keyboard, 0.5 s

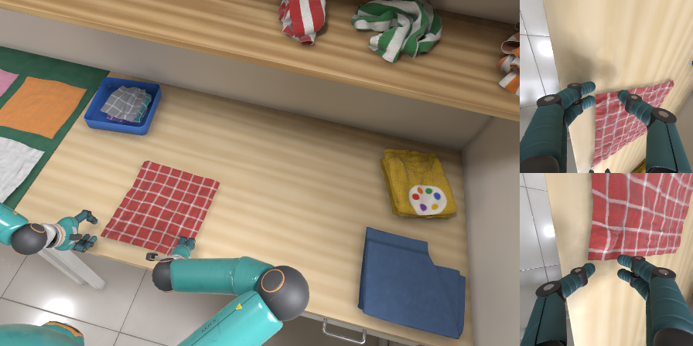R -154 1024 358, 1 86 50, 17 -50 85, 31, tips 0 -25 145, 12 24 147, -12 24 147. L -440 1022 428, 20 86 47, 19 -51 84, 32, tips 0 25 146, 12 -24 147, -12 -24 147. Base. Camera 1842, 5 84 53, 100 -6 0

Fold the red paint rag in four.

R> d18 r26 w3 k5 j1 z3 thumb 0 -1 0 index 0 1 0 middle 0 1 0 L> a14 r29 w12 k6 j2 z3 thumb 0 1 0 index 0 -1 0 middle 0 -2 0
